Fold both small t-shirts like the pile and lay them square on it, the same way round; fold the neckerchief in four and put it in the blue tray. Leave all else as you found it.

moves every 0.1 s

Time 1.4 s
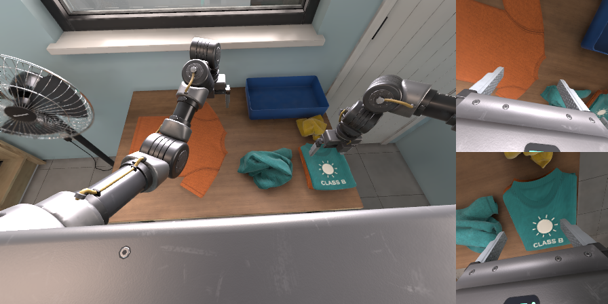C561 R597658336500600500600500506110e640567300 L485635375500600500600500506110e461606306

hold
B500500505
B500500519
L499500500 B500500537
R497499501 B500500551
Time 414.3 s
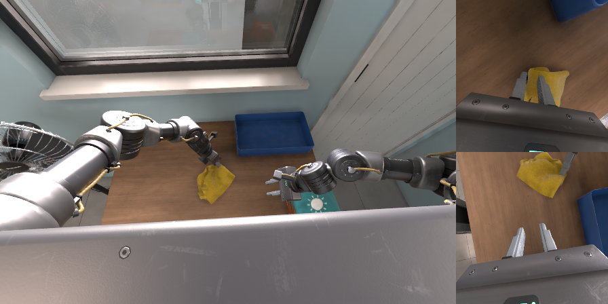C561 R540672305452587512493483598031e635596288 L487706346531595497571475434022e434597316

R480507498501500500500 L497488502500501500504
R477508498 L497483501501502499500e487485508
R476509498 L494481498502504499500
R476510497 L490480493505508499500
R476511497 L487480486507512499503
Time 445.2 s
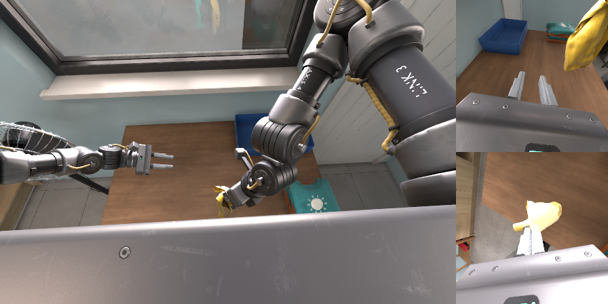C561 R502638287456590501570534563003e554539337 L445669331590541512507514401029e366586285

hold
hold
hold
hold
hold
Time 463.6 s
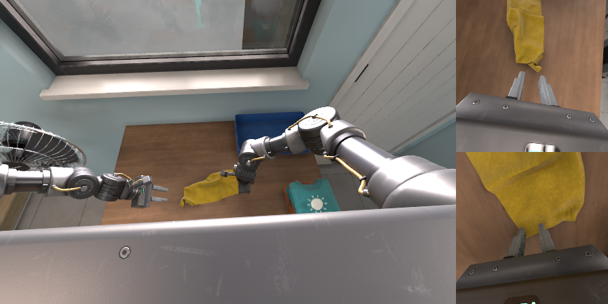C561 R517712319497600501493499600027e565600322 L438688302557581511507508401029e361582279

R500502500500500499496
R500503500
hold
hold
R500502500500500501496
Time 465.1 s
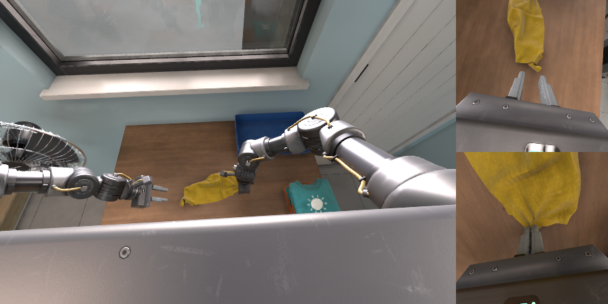C561 R517712319498600501493498600002e565600322 L438688302557581511507508401029e361582280

hold
hold
R501502500
hold
hold
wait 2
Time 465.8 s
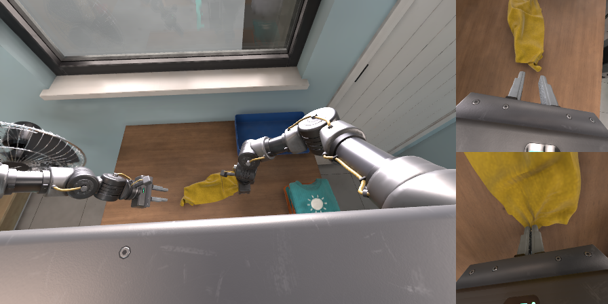C561 R517712319498600501493499600002e565600322 L438688302557581511507508401029e361582280

R500503500
hold
hold
R501502500
hold
hold
R500503500
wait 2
R501502500
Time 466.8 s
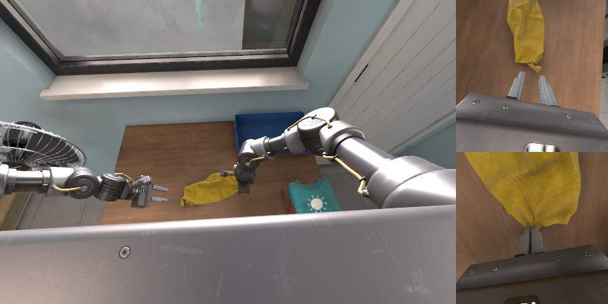C561 R517712319498600501493499600002e564600322 L438688302557581511507509401029e361582280

hold
hold
R500503500
hold
hold
R501502500
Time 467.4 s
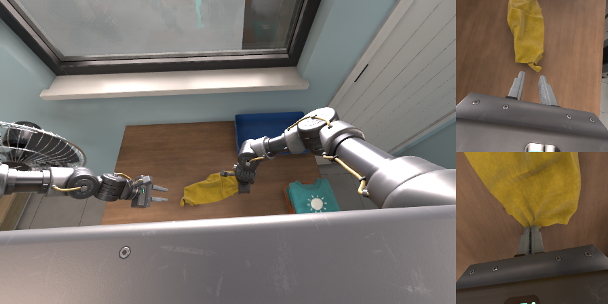C561 R517712319498600501493499600002e564600322 L438688302557581511507509401029e361582280

hold
hold
R500503500
hold
hold
R501502500
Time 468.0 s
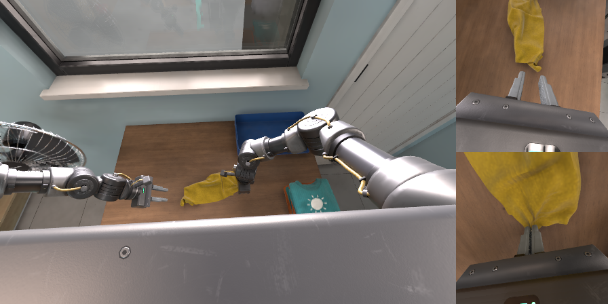C561 R517712319498600501493499600002e564600322 L438688302557581511507509401029e361582280

hold
hold
R500503500
hold
hold
R501502500
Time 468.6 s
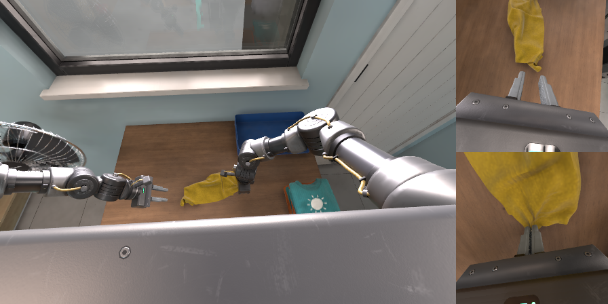C561 R517712319498600501493499600002e564600322 L438688302557581511507509401029e361582280

hold
hold
R500503500
hold
hold
R501502500
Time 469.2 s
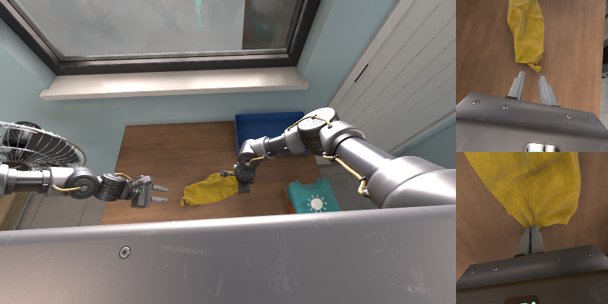C561 R517712319498600501493499600002e565601322 L438688302557581511507509401029e361582280

hold
hold
R500503500
hold
hold
R501502500
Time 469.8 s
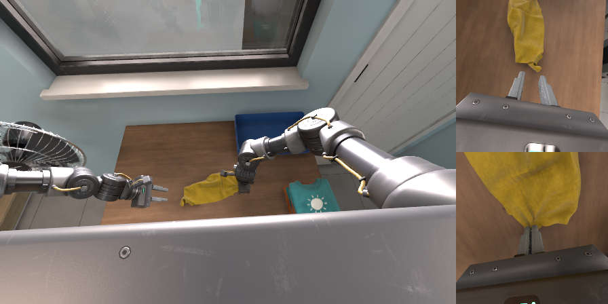C561 R517712319498600501493499600002e565601322 L438688302557581511507509401029e361582280

hold
hold
R500503500
hold
hold
R501502500
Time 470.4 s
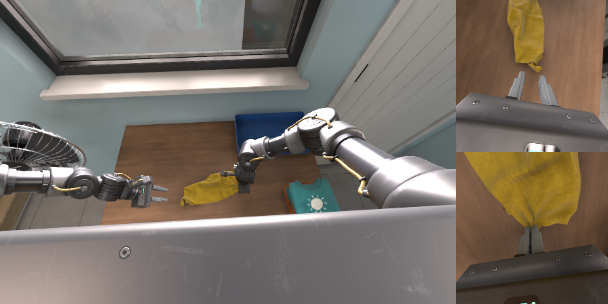C561 R517712319498600501493499600002e565601322 L438688302557581511507509401029e361582280

hold
hold
R500503500
hold
hold
hold
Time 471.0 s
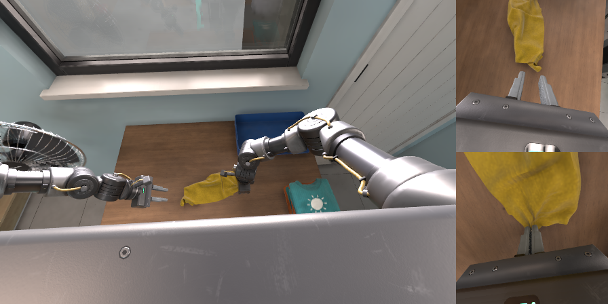C561 R517712319498600501493499600002e565601322 L438688302557581511507509401029e361582280

R500499500
R500496500
R500488500
R500481501501500502500
R498473502502500504500
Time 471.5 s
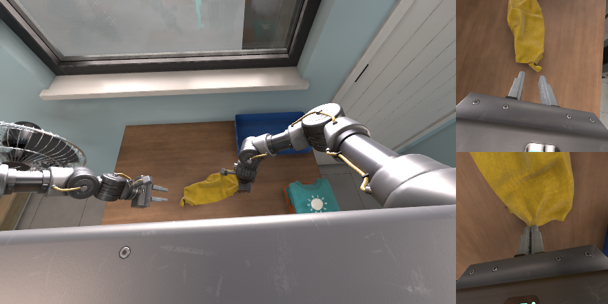C561 R517707319496600502493498600002e567598323 L438688302557581511507508401029e361582279

R496468504503500505500
R493464506503500505500e513478512
R491464507503499506500e511477512
R490463508503499506500
R490464507502499505500
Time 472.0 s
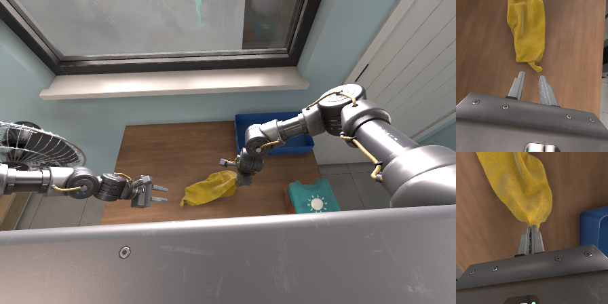C561 R514690322487599507493492599002e574587329 L438687302557581511507508401029e361582279

R490463507502499505500
R490464508502500505500
R490464508502500505500
R489464508502500505500e503475508
R488464508503499505500
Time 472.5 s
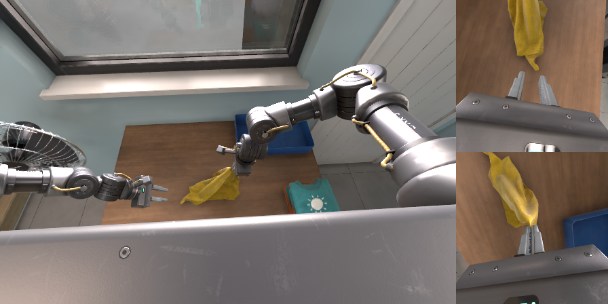C561 R508670326478597511493487599002e577577333 L438688302557581511507508401029e361582279

R488464507503499504500
R488464507502499504500
R488463507502499505500
R490464507502500504500
R490464507502500504500
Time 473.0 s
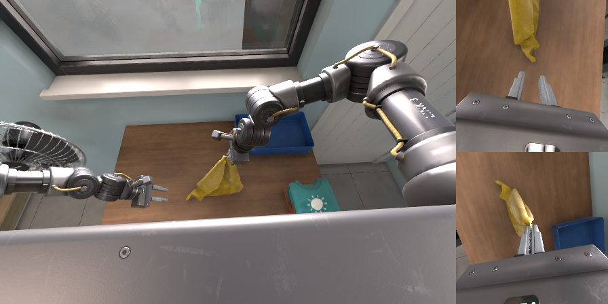C561 R502651330470594515493482598002e578565336 L438688302557581511507508401029e361582279

R490464506502500504500e499474504
R491466505501499503500e500474504
R491470505501499503500e499479502
R493476504501500503500e500483501
R496484503
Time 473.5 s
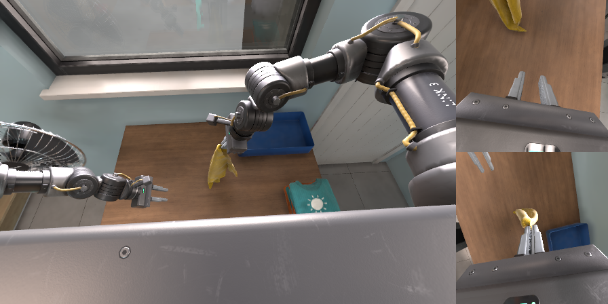C561 R498637332465592517494480598002e578554338 L438688302557581511507508401029e361582279

R498490501
hold
hold
R500500500
hold
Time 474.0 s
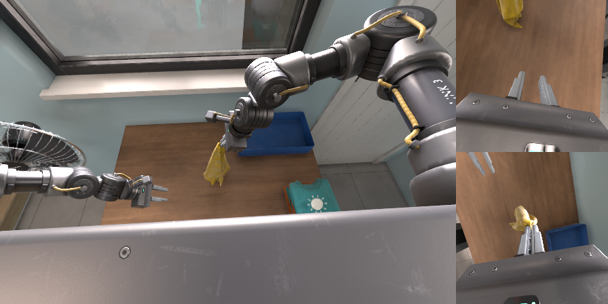C561 R497634332465592517494480598002e578551338 L438687302557581511507508401029e361582279

hold
hold
hold
hold
hold
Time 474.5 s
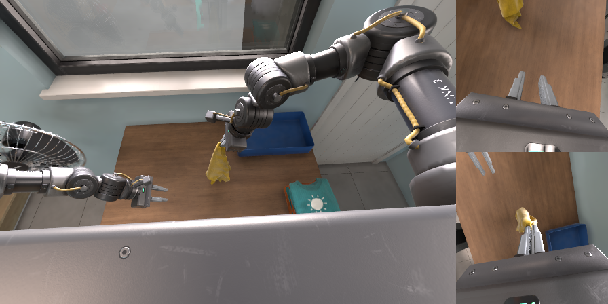C561 R497634333465592517494480598002e578551338 L438687302557581511507508401029e361582279

hold
hold
hold
hold
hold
